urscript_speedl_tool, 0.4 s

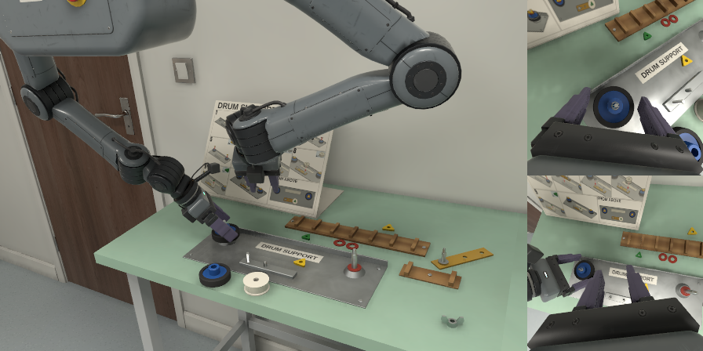R -31 427 954, 9 83 55, 99 0 -16, 40. L -136 567 1023, 59 79 16, 27 -1 -96, 85. Base. Camera 608, -3 39 92, 100 8 0

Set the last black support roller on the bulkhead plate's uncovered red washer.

speedl(in_tool([-0.150, -0.126, -0.012, 0.09, -0.02, -0.13]), a=5) # right
rq_move(37) # right
speedl(in_tool([0.024, -0.072, -0.172, 0.28, -0.04, -0.39]), a=5) # left
rq_move(24) # left
set_base([0.000, 0.000, 0.000])
